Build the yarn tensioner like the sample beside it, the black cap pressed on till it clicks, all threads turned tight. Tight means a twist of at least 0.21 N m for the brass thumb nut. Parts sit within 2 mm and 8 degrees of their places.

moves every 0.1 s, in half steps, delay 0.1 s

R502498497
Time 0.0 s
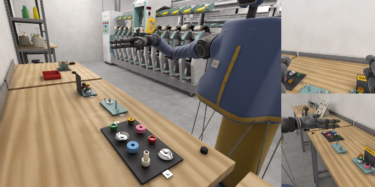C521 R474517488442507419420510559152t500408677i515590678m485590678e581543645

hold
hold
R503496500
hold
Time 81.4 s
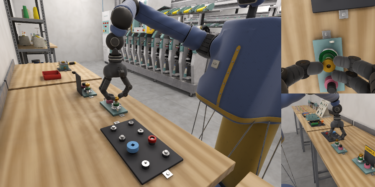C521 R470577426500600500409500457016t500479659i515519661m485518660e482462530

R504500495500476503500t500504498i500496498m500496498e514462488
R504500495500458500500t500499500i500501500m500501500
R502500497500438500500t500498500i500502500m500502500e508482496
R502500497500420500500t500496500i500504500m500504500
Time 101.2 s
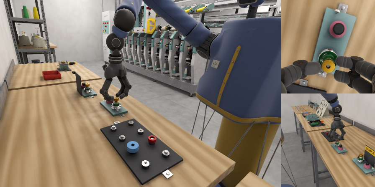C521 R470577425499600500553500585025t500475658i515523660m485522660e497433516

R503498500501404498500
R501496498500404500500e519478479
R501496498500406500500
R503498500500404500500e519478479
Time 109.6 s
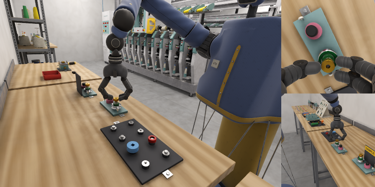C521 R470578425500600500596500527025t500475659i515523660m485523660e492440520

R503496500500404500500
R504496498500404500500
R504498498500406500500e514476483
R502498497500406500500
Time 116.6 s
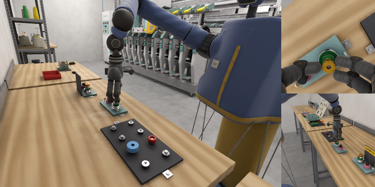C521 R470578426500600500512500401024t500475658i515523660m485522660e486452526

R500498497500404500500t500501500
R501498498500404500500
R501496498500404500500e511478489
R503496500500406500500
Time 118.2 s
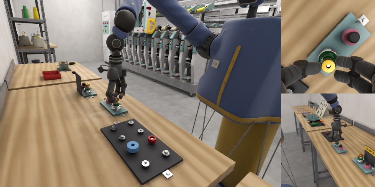C521 R470578425499600500509500600024t500476658i515523660m485522660e500429513

R501498498500446500500e476534522
R500500500500474500500
hold
R505496496500500500500
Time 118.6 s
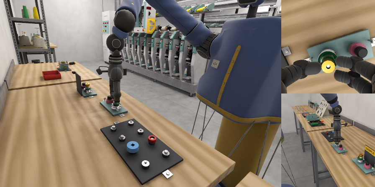C521 R470578425499600500476500597024t500476658i515523660m485522660e497433515

R504496498
hold
hold
R503498500500510500500t500502500i500498499m500498499e483526512
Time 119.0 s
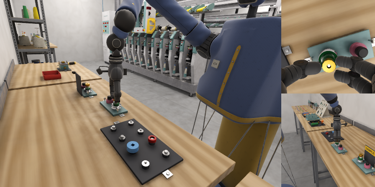C521 R470578425499600500476500597024t500476658i515523660m485522660e497433516

R503498500500522500500t500505501i500494500m500495500e472544523
R501498498500542500500t500505500m500495500
R501498498502560501500t500499500i500495500m500495500
R503498500502578501500t500499500i500499500m500498500
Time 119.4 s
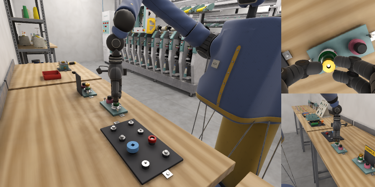C521 R470578425500600500501500600017t500479659i515519661m485518660e493439520

R501498498500590500500t500506497i500495497m500496498
R501500498500594500500t500513493i500490494m500491495e483530512
R503500500502594501500t500517490i500486492m500487492
R503500500502596501500
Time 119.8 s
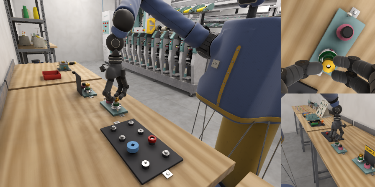C521 R470578425500600500564500577017t500479658i515518661m485517660e489445523

R503500500500596500500t500518490i500485492m500486492e485530513
R503498500499596502500
R503500500500596500500t500517491
R503500500500596500500e487528507
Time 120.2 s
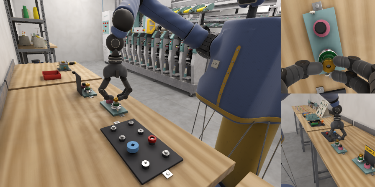C521 R470578425499600500597501524016t500479658i515518661m485517660e487450525

R504500501502588501500
R504500501502578501500e497506500
R503500500500564500500
R502500497500550500500e495508504
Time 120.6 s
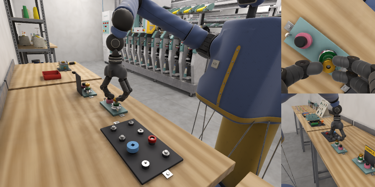C521 R470578426499600500588501453016t500479658i515516661m485519661e486453526

R502500497500534500500
R501498498500492500500m500482491
R501498498500480500500
hold
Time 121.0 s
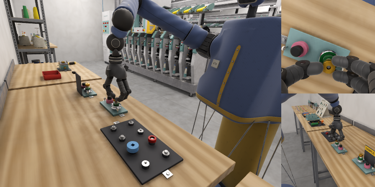C521 R470578426500600500583500444016t500480658i515516661m485520661e486453527

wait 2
R502496497t500511495i500491495m500487494
Rt500503499i500497499m500496499
R502494497t500499500i500501500m500501500
R502490497t500497500i500503500m500503500
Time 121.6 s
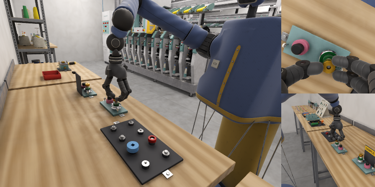C521 R470578426500600500583500444016t500480658i515516661m485519661e486453527

R501478498t500496500i500504500m500504500
R503464500t500495500i500506500m500505500
R503454500t500488502i500514499m500512499
R506448499499500502500t500485506i500521508m500518509
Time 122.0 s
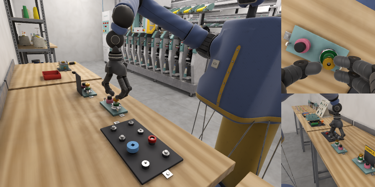C521 R470572426500600500583500445026t500474658i515521661m485524661e488450528

R506438499495500509500t500480516i500520515m500519516
R508434503491500515500t500474516i500525515m500525515e528466539
R509438505487500523500t500472510i500526508m500526507
R512444504483500528500t500478503i500522502m500522502
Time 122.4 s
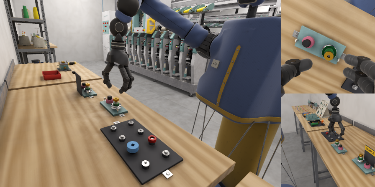C521 R471559427491599495583505444082t500447675i515550677m485552677e494442536

R512452504482500529500i500516500m500514500
R510460503482500529500m500507500
R510464503482498529500t500497500
R513466503482498529500e521492552
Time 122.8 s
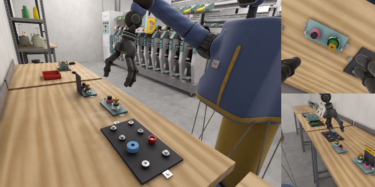C521 R472549427469593482581516443118t500430676i515570678m485570678e499439547

R514466505479500530500e522494547
R515466507479500530500
R516464505483500528500
R516464505485500526500
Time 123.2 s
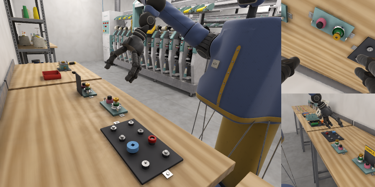C521 R474541429449580469576526440120t500428677i515570678m485570678e503436555

R516466505488500519500
R515472507493500512500
R510482503
hold
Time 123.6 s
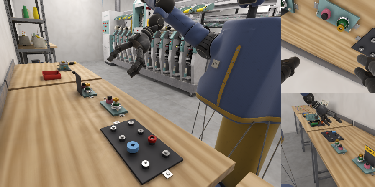C521 R476535430439571464573530438120t500428677i515570678m485570678e506435558

hold
R503500500
hold
hold
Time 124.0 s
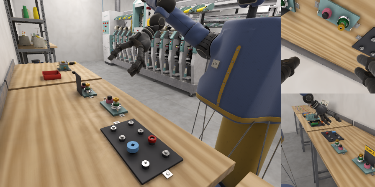C521 R477535430439571464572531438120t500428677i515570678m485570678e506435558

hold
hold
hold
hold
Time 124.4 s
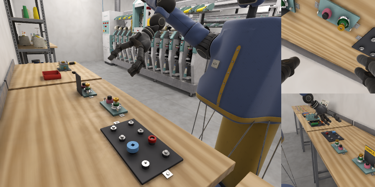C521 R477535430439571464572531438120t500428677i515570678m485570678e506435558

hold
hold
hold
hold
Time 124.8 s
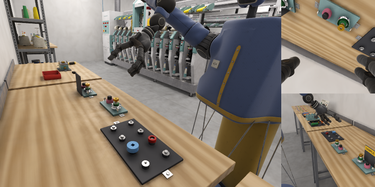C521 R477535430439571464572531438120t500428677i515570678m485570678e506435558

done
